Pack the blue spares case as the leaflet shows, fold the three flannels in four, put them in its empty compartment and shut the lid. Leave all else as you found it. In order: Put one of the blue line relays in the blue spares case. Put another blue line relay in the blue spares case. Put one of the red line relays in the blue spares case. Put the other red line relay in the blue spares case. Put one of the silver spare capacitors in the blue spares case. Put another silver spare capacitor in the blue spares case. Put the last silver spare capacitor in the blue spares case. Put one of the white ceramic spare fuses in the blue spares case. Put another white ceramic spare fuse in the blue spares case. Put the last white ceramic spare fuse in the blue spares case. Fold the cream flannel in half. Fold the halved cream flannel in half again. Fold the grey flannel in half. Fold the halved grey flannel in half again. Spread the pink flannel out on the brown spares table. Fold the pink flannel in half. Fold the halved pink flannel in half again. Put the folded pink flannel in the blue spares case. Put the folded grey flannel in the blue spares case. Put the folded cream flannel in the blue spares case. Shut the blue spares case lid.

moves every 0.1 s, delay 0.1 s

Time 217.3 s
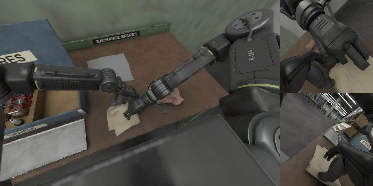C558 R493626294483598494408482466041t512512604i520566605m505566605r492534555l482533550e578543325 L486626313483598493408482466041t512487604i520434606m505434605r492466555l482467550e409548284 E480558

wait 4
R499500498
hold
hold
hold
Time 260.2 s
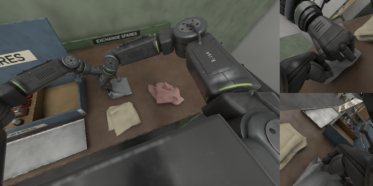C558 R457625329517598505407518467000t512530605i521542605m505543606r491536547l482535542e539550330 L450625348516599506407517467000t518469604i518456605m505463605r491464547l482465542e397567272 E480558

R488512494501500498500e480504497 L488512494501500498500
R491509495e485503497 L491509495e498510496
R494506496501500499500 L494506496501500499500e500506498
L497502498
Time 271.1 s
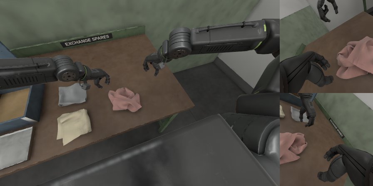C558 R514597340504600496429506571041t513513604i520566605m505566605r492534555l482533550e601537308 L454613332499600499432499426024t512479604i520442605m505442605r492466556l482468550e391538268 E480558

L505532504501511499500
L502533502e506524510
L501528500501503500500e505517507
L500522499501502500500e504511505
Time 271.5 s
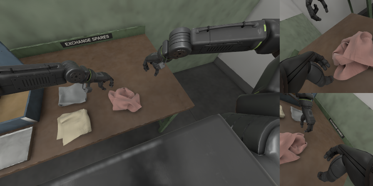C558 R514597340504600496429506571041t513513604i520566605m505566605r492534555l482533550e601537308 L456623334500600499424500435024t512479604i520442605m505442605r492466556l482468550e393546271 E480558

L500513498e502509503
hold
hold
hold
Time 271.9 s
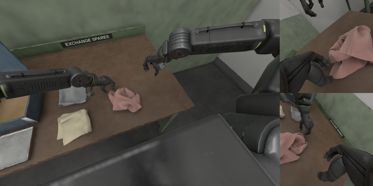C558 R514597340504600496429506571041t513513604i520566605m505566605r492534555l482533550e601537308 L456628334500600500423500436024t512479604i520442605m505442605r492466556l482468550e393549271 E480558

hold
hold
L501501498
L501502497
L502505495
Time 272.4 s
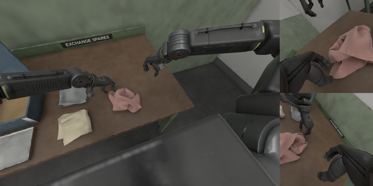C558 R514598340504600496429506570041t513513604i520566605m505566605r492534555l482533550e601537308 L456629333500600500423500436024t512479604i520442605m505442605r492466556l482468550e393549271 E480558

L503507494
L503508494
L502508496
L501507497
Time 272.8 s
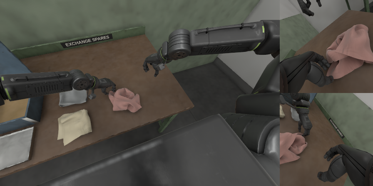C558 R514598340504600496429506570041t513513604i520566605m505566605r492534555l482533550e601537308 L457631332500600500423500436024t512479604i520442605m505442605r492466556l482468550e393550272 E480558

L500505498
L500503498
hold
hold
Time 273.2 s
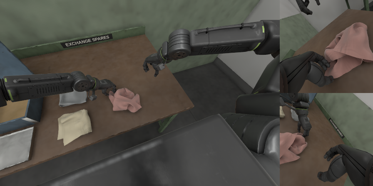C558 R514598340504600496429506570041t513513604i520566605m505566605r492534555l482533550e601537308 L457633332500600500423500436024t512479604i520442605m505442605r492466556l482468550e393551272 E480558

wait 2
L500501499
L500502499
L500503499
L500503499
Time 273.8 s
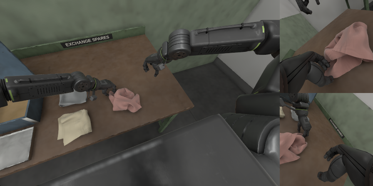C558 R514598340504600496429506571041t513513604i520566605m505566605r492534555l482533550e601537308 L457634332500600500423500436024t512479604i520442605m505442605r492466556l482468550e393552272 E480558

L500503499
hold
hold
hold
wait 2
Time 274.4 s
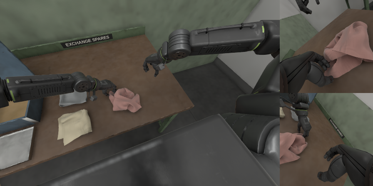C558 R514598340504600496429506570041t513513604i520566605m505566605r492534555l482533550e601537308 L457634332501600501423501436023t512479604i520443605m505443605r492466556l482468550e394552272 E480558

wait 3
Lt500496500i500504500m500504500
hold
Lt500496500i500505500m500504500
L499502498t500496500i500505500m500504500
Li500504500m500504500
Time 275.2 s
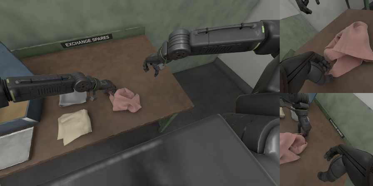C558 R514598340504600496429506570041t513513604i520566605m505566605r492534555l482533550e601537308 L457634332501600501423501436015t512475604i520447605m505447605r492466556l482468550e393552272 E480558

Lt500497500i500504500m500504500
Lt500497500i500504500m500504500
Lt500496500i500504500m500504500
Lt500496500i500504500m500504500
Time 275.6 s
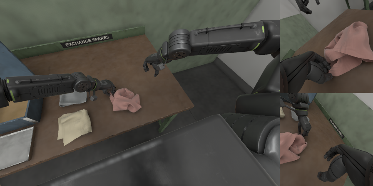C558 R514598340504600496429506570041t513513604i520566605m505566605r492534555l482533550e601537308 L457634332501600500423501436006t512471604i520453605m505452605r492466556l482468550e393552272 E480558

Lt500496500i500504500m500504500
Lt500496500i500504500m500504500
Lt500495500i500504500m500504500
Li500505499m500505500
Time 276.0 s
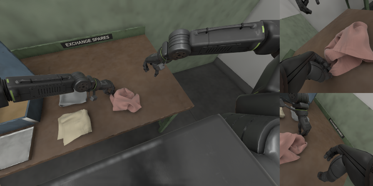C558 R514598340504600496429506571041t513513604i520566605m505566605r492534555l482533550e601537308 L457634332501600500423501436001t512469605i520457606m505456606r492466556l482468550e393552272 E480558

Lt500499500m500506500
Lt502483494i497508497m499507496r500500499l500499499
Lt503469486i495514494m498513492r500500497l500500498
Lt506459477i493518491m498517488
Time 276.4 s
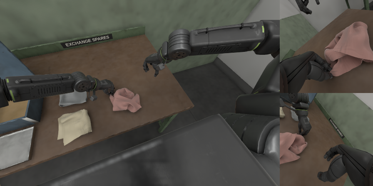C558 R514598340504600496429506571041t513513604i520566605m505566605r492534555l482533550e601537308 L457634332500600500423501436000t512469605i520458606m505459605r492466555l482467549e393552272 E480558

Lt506461477i494519490m498516489l501500498
Li495520489r500500498l501500498
L500501499i494519490r500500498
Lr500500498l500500498
L500502499r500500498l500500498
Lr500500498
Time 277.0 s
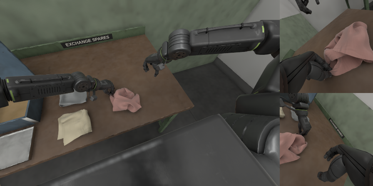C558 R514598340504600496429506570041t513513604i520566605m505566605r492534555l482533550e601537308 L457634332500600500423501436000t512467605i520458606m505459605r492466551l483467546e394552272 E480558

Lr500500498l500500498
Lr500500498l500499498
Lr500499498
hold
Ll500499499
Lr499499499
hold
Ll500499500
Lr500499499
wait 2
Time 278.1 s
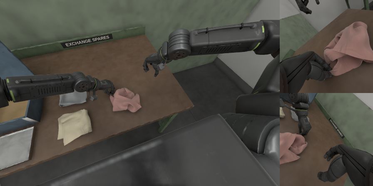C558 R514598340504600496429506570041t513513604i520566605m505566605r492534555l482533550e601537309 L457634332500600500423501436000t512467605i520458606m505459605r491464547l482465543e394552272 E480558

L500495499r500499500
L500489499
L500479499
L500471498t506463478
L500463498
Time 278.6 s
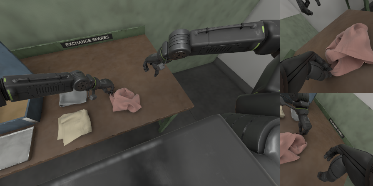C558 R514598340504600496429506570041t513513604i520566605m505566605r492534555l482533550e601537308 L457632332500600500423500436000t512467605i520458606m505459605r491464547l482465543e393551271 E480558

L500458499e496477494
L500455499499499501500
L501454499
L501454500499498500500
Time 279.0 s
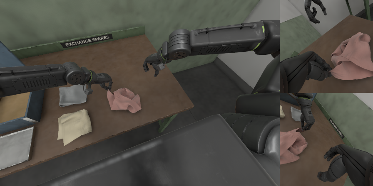C558 R514598340504600496429506570041t513513604i520566605m505566605r492534555l482533550e601537308 L457619332500600500423500436000t512467605i520458606m505459605r491464547l482465543e391543269 E480558

L501455500500498500500
L501455500500497500500
L501455499500497500500e500477493
L502454499500497500500e501477493
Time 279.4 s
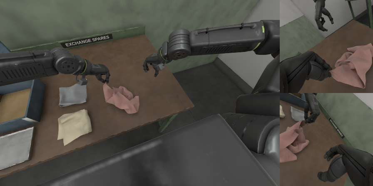C558 R514598340504600496429506570041t513513604i520566605m505566605r492534555l482533550e601537308 L457602332500600500425500434000t512467605i520458606m505459605r491464547l482465543e390535266 E480558

L501454500500497500500e502477493
L501454500500497500500
L501455500
L500454501500497500500
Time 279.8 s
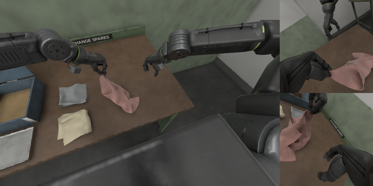C558 R514598340504600496429506570041t513513604i520566605m505566605r492534555l482533550e601537308 L458589332500600500427500432000t512466605i520458606m505459605r491464547l482465543e391528264 E480558

L499455502500496500500
L497455504500495500500e505481495
L496455505500495500500e506481496
L496455505500495500500e507481497
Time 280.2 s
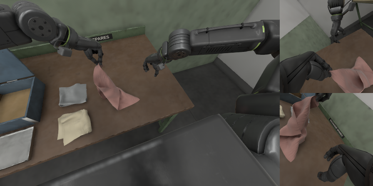C558 R514598340504600496429506570041t513513604i520566605m505566605r492534555l482533550e601537308 L457574333500600500430500429000t512466605i520458606m505459605r491464547l482465543e391523262 E480558

L495455505500495500500e507483497
L495455505500495500500
L494455506500494500500
L495455506500494500500
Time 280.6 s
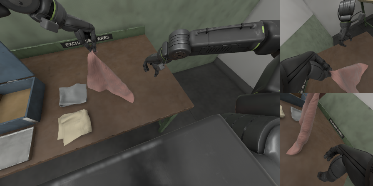C558 R514598340504600496429506571041t513513604i520566605m505566605r492534555l482533550e601537308 L456560336500600500434500425000t512466605i520458606m505459605r491464547l482465543e393517260 E480558

L495456505500494500500
L495460504500495500500e511485500
L496466504500496500500e510486500
L497473503500497500500
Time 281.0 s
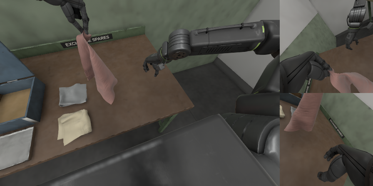C558 R514598340504600496429506570041t513513604i520566605m505566605r492534555l482533550e601537308 L454544338500600500440500420000t510464604i520459605m505459605r491464547l482465543e397511260 E480558

L498480502
L498488500
L499494499500499500500
hold
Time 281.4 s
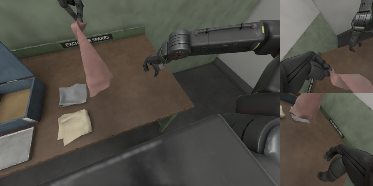C558 R514598340504600496429506571041t513513604i520566605m505566605r492534555l482533550e601537308 L453538339500600500441500419000t510464604i520459605m505459605r491464547l482465543e399509260 E480558

hold
hold
hold
hold
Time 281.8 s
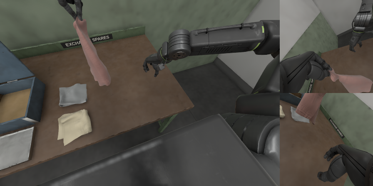C558 R514598340504600496429506570041t513513604i520566605m505566605r492534555l482533550e601537308 L453538339500600499442500419000t510464604i520459605m505459605r491464547l482465543e399509260 E480558

hold
hold
hold
hold
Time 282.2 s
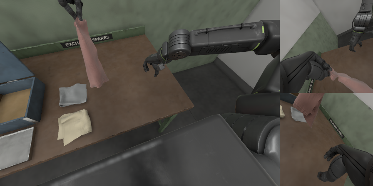C558 R514598340504600496429506570041t513513604i520566605m505566605r492534555l482533550e601537308 L453538339500600499442500419000t510464604i520459605m505459605r491464547l482465543e399509260 E480558

hold
hold
hold
hold
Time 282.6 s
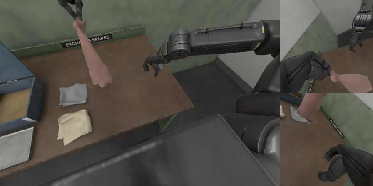C558 R514598340504600496429506570041t513513604i520566605m505566605r492534555l482533550e601537308 L453538339500600499442500419000t510464604i520459605m505459605r491464547l482465543e399509260 E480558

hold
hold
hold
hold
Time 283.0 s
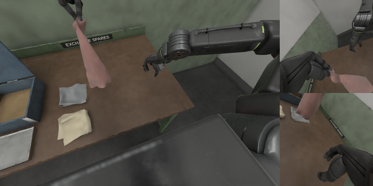C558 R514598340504600496429506570041t513513604i520566605m505566605r492534555l482533550e601537308 L453538339500600499442500419000t510464604i520459605m505459605r491464547l482465543e399509260 E480558

hold
hold
hold
hold
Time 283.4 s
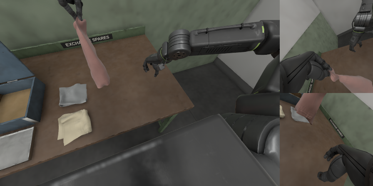C558 R514598340504600496429506570041t513513604i520566605m505566605r492534555l482533550e601537308 L453538339500600499442500419000t510464604i520459605m505459605r491464547l482465543e399509260 E480558

hold
hold
hold
hold
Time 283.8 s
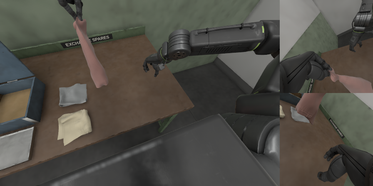C558 R514598340504600496429506570041t513513604i520566605m505566605r492534555l482533550e601537308 L453538339500600499442500419000t510464604i520459605m505459605r491464547l482465543e399509260 E480558

hold
hold
hold
hold
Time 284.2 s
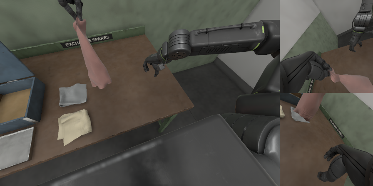C558 R514598340504600496429506570041t513513604i520566605m505566605r492534555l482533550e601537308 L453538339500600499442500419000t510464604i520459605m505459605r491464547l482465543e399509260 E480558

hold
hold
hold
hold
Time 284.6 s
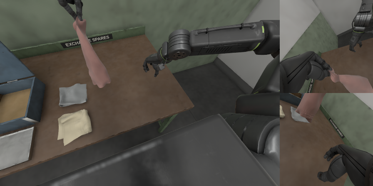C558 R514598340504600496429506570041t513513604i520566605m505566605r492534555l482533550e601537308 L453538339500600499442500419000t510464604i520459605m505459605r491464547l482465543e399509260 E480558

hold
hold
hold
hold
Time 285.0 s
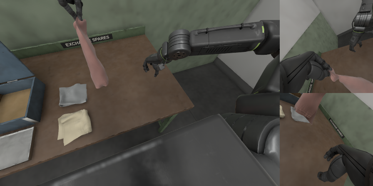C558 R514598340504600496429506570041t513513604i520566605m505566605r492534555l482533550e601537308 L453538339500600499442500419000t510464604i520459605m505459605r491464547l482465543e399509260 E480558

hold
hold
hold
hold
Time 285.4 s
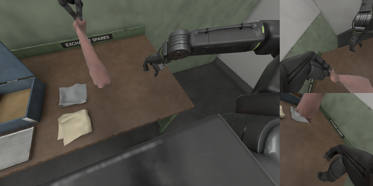C558 R514598340504600496429506570041t513513604i520566605m505566605r492534555l482533550e601537308 L453538339500600499442500419000t510464604i520459605m505459605r491464547l482465543e399509260 E480558

hold
hold
hold
hold
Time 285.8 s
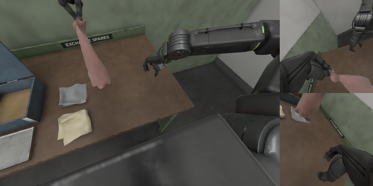C558 R514598340504600496429506570041t513513604i520566605m505566605r492534555l482533550e601537308 L453538339500600499442500419000t510464604i520459605m505459605r491464547l482465543e399509260 E480558

hold
hold
hold
hold
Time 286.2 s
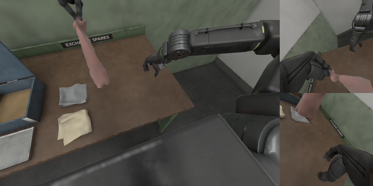C558 R514598340504600496429506570041t513513604i520566605m505566605r492534555l482533550e601537308 L453538339500600499442500419000t510464604i520459605m505459605r491464547l482465543e399509260 E480558

hold
hold
hold
hold
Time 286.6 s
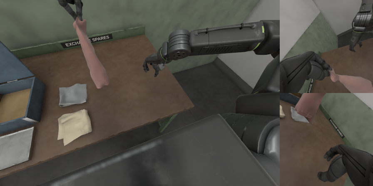C558 R514598340504600496429506570041t513513604i520566605m505566605r492534555l482533550e601537308 L453538339500600499442500419000t510464604i520459605m505459605r491464547l482465543e399509260 E480558

hold
hold
hold
hold
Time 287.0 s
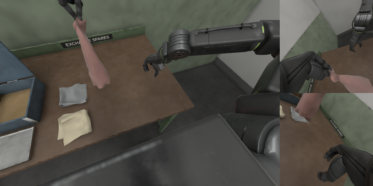C558 R514598340504600496429506570041t513513604i520566605m505566605r492534555l482533550e601537308 L453538339500600499442500419000t510464604i520459605m505459605r491464547l482465543e399509260 E480558

hold
hold
hold
hold
